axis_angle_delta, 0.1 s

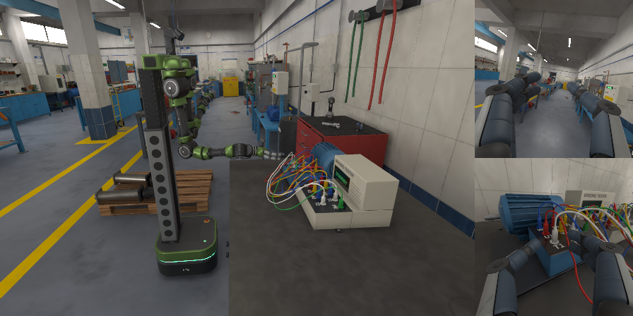R 652 -437 1050, 85 -53 -5, -52 -84 14, 42, tips 0 -30 146, 12 29 146, -12 31 146. L 206 690 1329, -18 89 42, 98 15 11, 40, tips 0 29 146, 12 -28 147, -12 -28 146. Base. Camera 336 -1722 1531, 5 94 -35, 100 -7 -3

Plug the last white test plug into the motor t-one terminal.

right position: -6.1 3.9 2.9; rotation: 0.12 0.99 0.01 0.8; gripper: 4.1; thumb: 0.0 0.0 0.0; index: 0.0 0.0 0.0; middle: 0.0 -0.2 0.0
left position: -0.1 0.1 0.0; gripper: 4.0; thumb: 0.0 0.0 0.0; index: 0.0 0.0 0.0; middle: 0.0 0.0 0.0
base: 0.0 0.0 0.0
